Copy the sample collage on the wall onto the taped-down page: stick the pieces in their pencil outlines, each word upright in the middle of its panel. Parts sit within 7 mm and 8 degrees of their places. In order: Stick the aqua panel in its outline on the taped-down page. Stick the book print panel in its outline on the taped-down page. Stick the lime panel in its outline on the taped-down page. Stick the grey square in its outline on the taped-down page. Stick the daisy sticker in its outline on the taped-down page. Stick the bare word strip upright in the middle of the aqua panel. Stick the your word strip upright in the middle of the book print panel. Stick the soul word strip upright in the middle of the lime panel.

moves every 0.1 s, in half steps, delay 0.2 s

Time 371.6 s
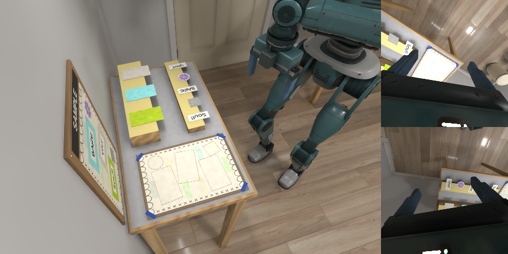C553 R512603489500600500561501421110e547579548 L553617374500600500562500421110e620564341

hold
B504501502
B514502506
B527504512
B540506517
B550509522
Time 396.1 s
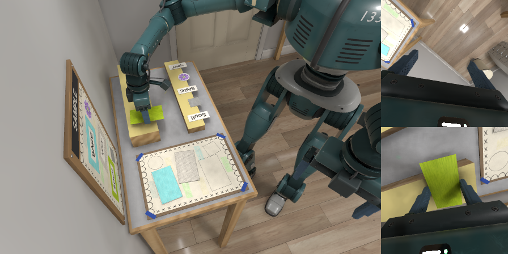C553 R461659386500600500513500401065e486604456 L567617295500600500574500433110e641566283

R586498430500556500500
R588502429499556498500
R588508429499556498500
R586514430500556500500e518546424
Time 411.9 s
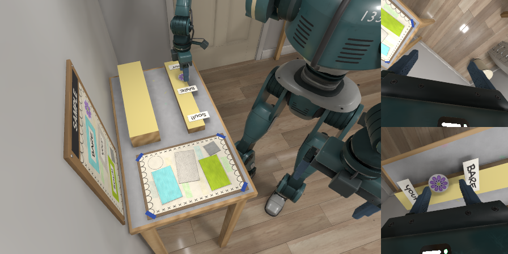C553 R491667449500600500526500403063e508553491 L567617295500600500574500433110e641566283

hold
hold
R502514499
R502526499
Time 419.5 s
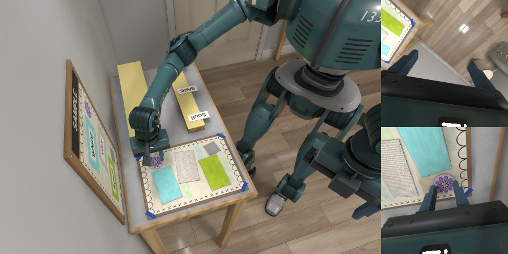C553 R467672352500600500406500465044e491618423 L567617295500600500574500433110e641566283

R528442586500446500500e484482591
R534468603502444499500
R536488611502444499500
R537496613499446498500
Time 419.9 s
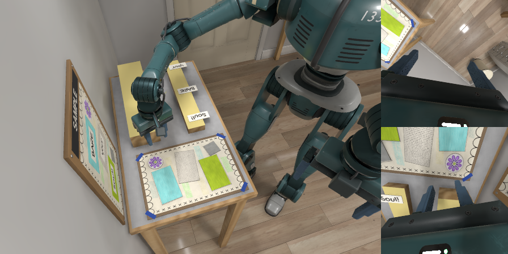C553 R472658366499600500425499434045e487614442 L567617295500600500574500433110e641566283

R540502614501446497500
R541504615502444499500
R539508612500444500500
R538512610500446500500
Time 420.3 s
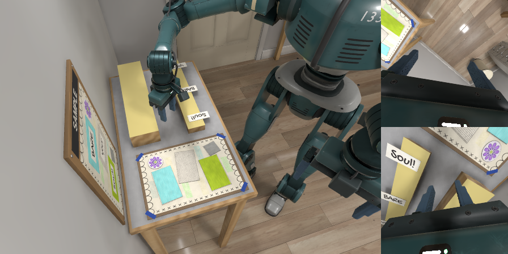C553 R481657391499600500459500409045e490602468 L567617295500600500574500433110e641566283

R538522610501446497500
R536530607501446497500
R533534594500452500500
R526532575500462500500
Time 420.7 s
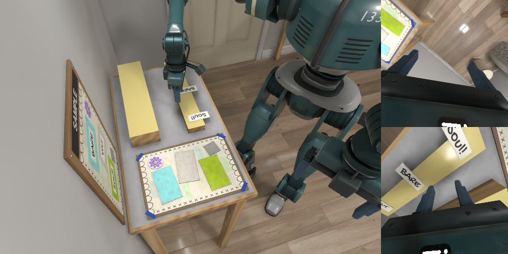C553 R489661415500600500499500400045e497578486 L567617295500600500574500433110e641566283

R518526554502472499500
R512518535502480499500
R507510519
R501502506500498500500
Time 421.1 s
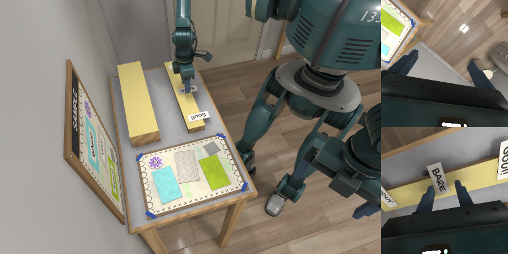C553 R494667429500600500526500403045e501567488 L567617295500600500574500433110e641566283

R500500500
hold
R500502500
R500514500
R499524498
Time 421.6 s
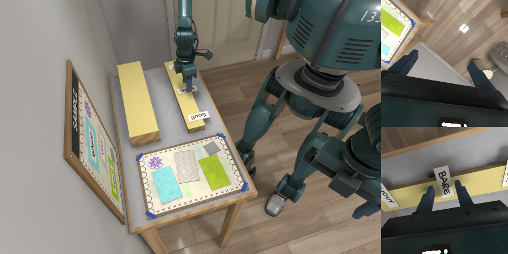C553 R494668431500600500528500404045e501566489 L567617295500600500574500433110e641566283

R499524498
R500518500
hold
hold
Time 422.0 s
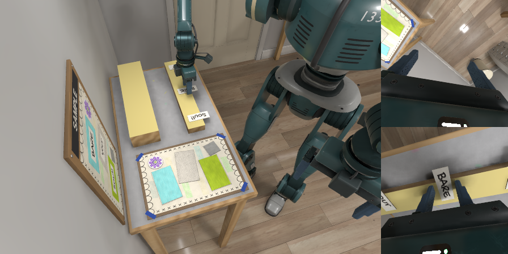C553 R494672431500600500528500404045e500570488 L567617295500600500574500433110e641566283

hold
R500504500499500498477
hold
hold
hold
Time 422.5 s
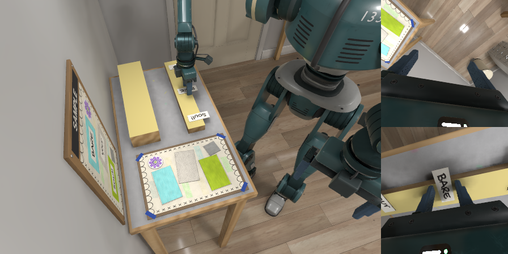C553 R494672431500600501528501404038e500570488 L568617295500600500574500433110e641566283

hold
hold
hold
hold
R501488497500506500500
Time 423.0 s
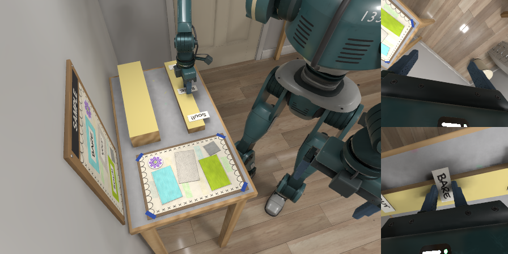C553 R494672431500600500528500404031e500570488 L568617295500600500574500433110e641566283

R499470491500514500500
R493458465500522500500
R487456435500530500500
R481456406500540500500
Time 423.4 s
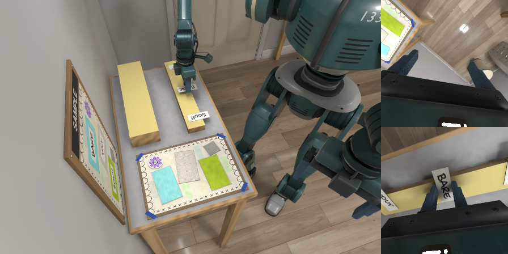C553 R494667427500600500519500402031e500570488 L568617295500600500574500433110e641566283

R480458388500546500500
R479464380500548500500
R477472376500548500500e462626397
R477484372500548500500
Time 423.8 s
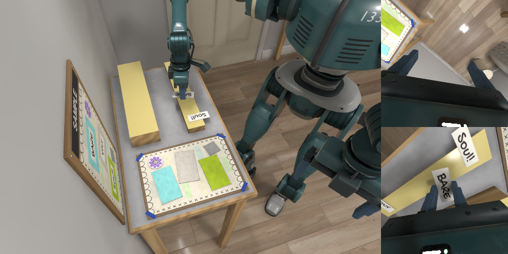C553 R490658405500600500486500401031e493593479 L567617295500600500574500433110e641566283

R479492371501548502500
R481500374501546502500
R480506372501546502500
R479520375498548501500
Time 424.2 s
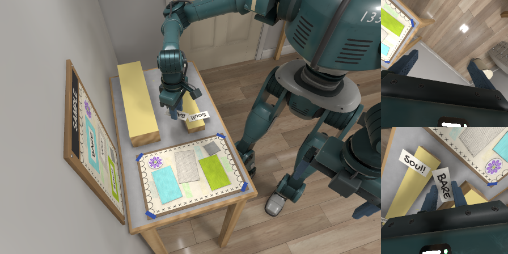C553 R485656377500600500451501413031e488613450 L567617295500600500574500433110e641566283

R479534380498548501500
R480550384498548501500
R480560388499546503500
R483558405499542503500
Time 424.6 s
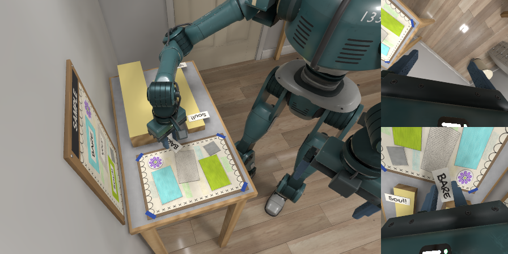C553 R480662350501600501423501436031e491618423 L567617295500600500574500433110e641566283

R486552422499536503500
R489540443498526501500
R492528463497516502500
R494518482498508501500
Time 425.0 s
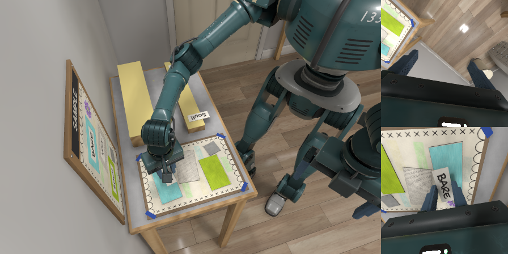C553 R478673333501600501409501458031e498619404 L567617295500600500574500433110e641566283

hold
hold
hold
R498512501
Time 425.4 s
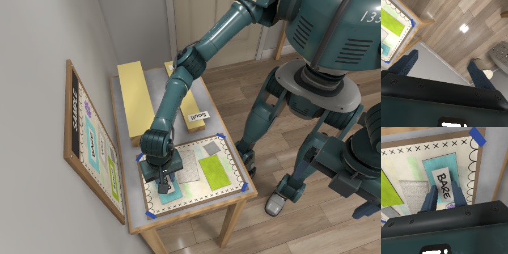C553 R477675330500600500408500462031e499618402 L567617295500600500574500433110e641566283

R500520500500502500500
R500520500
R500514500498500501510
R500508500498500501507
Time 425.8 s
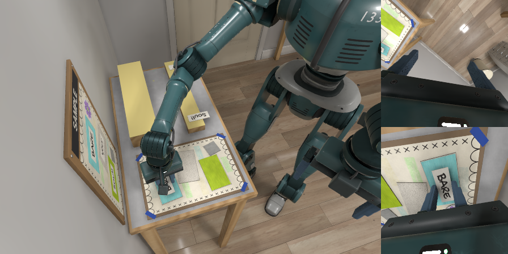C553 R477678330500600500407500463031e500619401 L567617295500600500574500433110e641566283

hold
hold
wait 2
R500492500
R500486500500500500476
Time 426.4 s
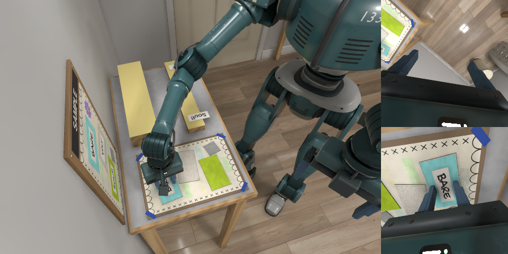C553 R477679330500600500407500463038e500620402 L567617295500600500574500433110e641566283

hold
hold
R500500500
hold
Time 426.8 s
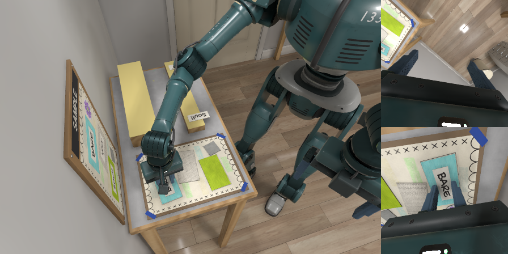C553 R477677330500600500407500463020e499619402 L567617295500600500574500433110e641566283

hold
R500502500
R500512500
R500522500
R500518500
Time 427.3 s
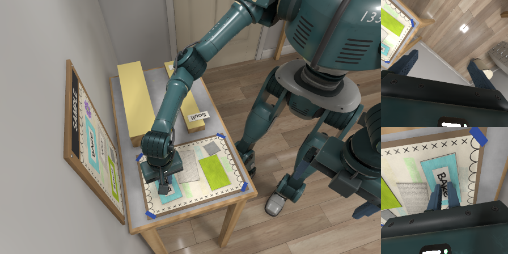C553 R477678330500600500407500463014e499619402 L567617295500600500574500433110e641566283

hold
hold
hold
R500498500
R500482504500498500531e499502505
